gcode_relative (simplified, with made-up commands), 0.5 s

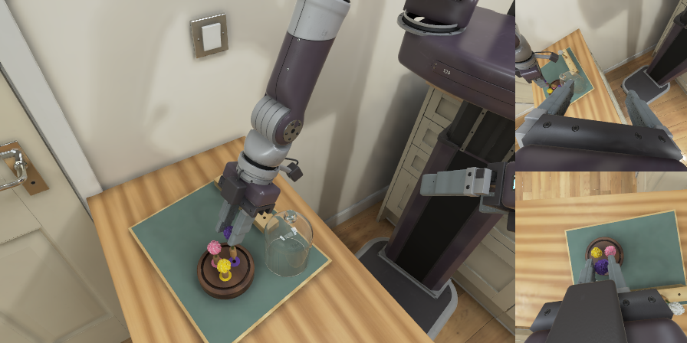R 589 -202 145, 48 -1 -88, -3 -100 0, 27. L 375 53 300, -20 -65 -73, -69 62 -37, 94. Camera 778 92 651, -46 -53 -71, -75 67 -1

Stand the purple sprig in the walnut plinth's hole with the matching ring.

T1 G91 G1 X-0.2 Y-0.2 Z-2.6 A0.0 B0.0 C0.0 S24.7
T2 G91 G1 X0.1 Y0.0 Z0.0
